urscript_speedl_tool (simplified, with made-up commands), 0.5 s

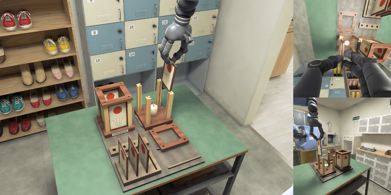R 117 523 960, -13 98 11, -91 -8 -41, 0, tips 0 -11 176, 15 12 177, -15 12 178. Base. Camera 880, 1 61 79, 100 -2 0

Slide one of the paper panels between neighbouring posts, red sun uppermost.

speedl(in_tool([-0.053, -0.001, 0.024, 0.00, 0.29, 0.02]), a=5)
rq_move(255)
set_thumb([0.000, 0.000, 0.000])
set_index([0.000, 0.000, 0.000])
set_middle([0.000, 0.000, 0.000])
set_base([0.000, 0.000, -0.002])
